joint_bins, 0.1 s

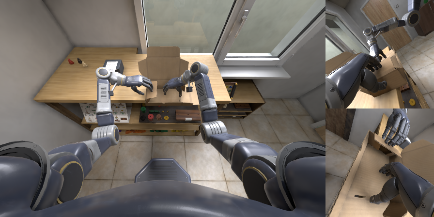R joints 2 42 -11 67 41 -91 -62, 561 -65 818, 2 0 -100, 24 97 0, 85, tips 15 -2 124, 21 96 126, 5 100 126, -12 97 121, -28 96 107. L joints 13 39 -2 65 70 -100 -80, 536 98 873, 5 -50 -86, -7 86 -50, 46, tips 15 -17 124, 21 -78 126, 4 -78 125, -12 -77 121, -28 -79 109. Torso joints 530. Base. Head 0 58. Camera 102 1 1377, 53 0 -85, 0 -100 0

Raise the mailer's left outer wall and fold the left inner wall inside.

128 128 127 126 127 128 128 224 128 128 128 128 128 128 127 127 128 128 128 128 128 128 128 128 127 130 126 131 128 126 124 128 128 128 128 128 128 128 128 128 128 128 128 128 128 128 128 128 128 128 128 128
